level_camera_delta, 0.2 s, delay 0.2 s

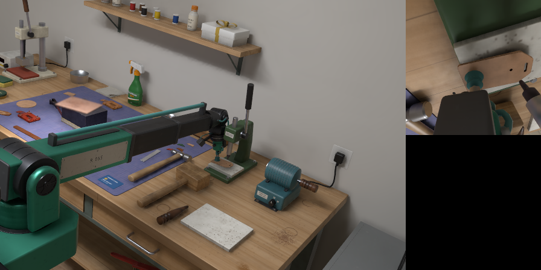R 191 880 1618, 14 98 -10, 79 -17 -58, 0. Camera 1792, 6 43 90, 99 -15 0

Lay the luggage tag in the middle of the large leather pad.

R481490510502500503500
